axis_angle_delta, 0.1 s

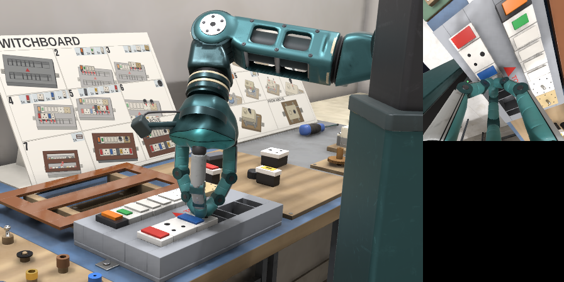R 116 252 52, 0 0 -100, 97 -26 0, 0, tips 0 -8 152, 6 4 153, -6 4 153. Base. Camera -674 335 340, 97 -11 -23, -11 -99 4

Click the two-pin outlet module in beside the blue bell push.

position: 0.0 0.0 -1.1; rotation: -0.97 0.25 0.06 0.4; gripper: 3.0; thumb: 0.0 2.7 -1.8; index: -3.2 -1.9 -2.8; middle: 3.3 -1.9 -2.9
base: 0.0 0.0 0.0
